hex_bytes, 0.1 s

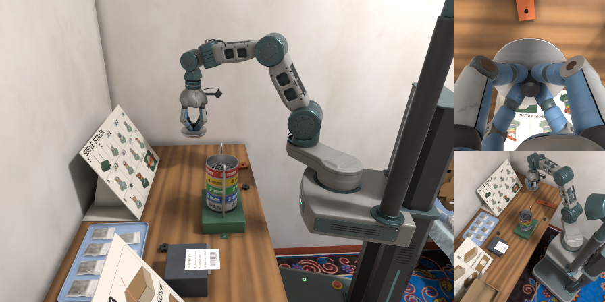R -121 517 1166, -1 100 1, -65 0 -76, 15, tips 0 -16 156, 17 0 156, 0 18 156, -17 0 156. Base. Camera 1529, 1 47 88, 100 -2 0

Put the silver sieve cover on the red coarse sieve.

91A88E748800800800FF8800800800800800800800800800800800800800800800
